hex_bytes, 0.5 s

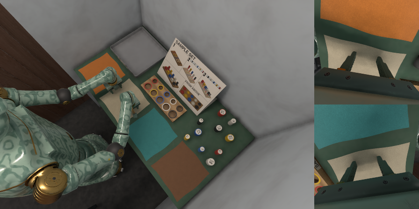R -172 1136 369, 0 100 -1, -79 -1 -61, 60. L -292 1134 521, -2 100 1, 79 1 61, 60. Base. Camera 1164, -1 94 34, 100 1 0

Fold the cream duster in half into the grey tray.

80580185E8008008007458047FB851800800800744800800800
